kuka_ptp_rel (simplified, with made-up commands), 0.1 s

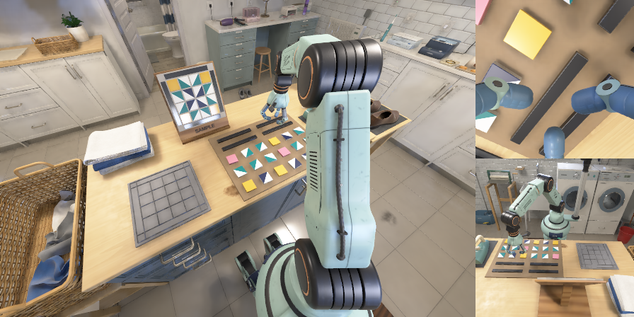R joints 28 31 75 5 66 -34, 496 -270 108, -1 0 -100, 100 7 -1, 34, tips 0 -28 135, 21 12 131, -21 12 131. Torso joints 222. Base. Camera 41 174 601, 53 -29 -79, -48 -88 0

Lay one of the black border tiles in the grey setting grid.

PTP_REL {A1 -0.46, A2 1.84, A3 -0.41, A4 0.07, A5 -1.53, A6 1.77}
GRIP(39.2)
SET_thumb({thumb_x 0.0, thumb_y 3.9, thumb_z -1.9})
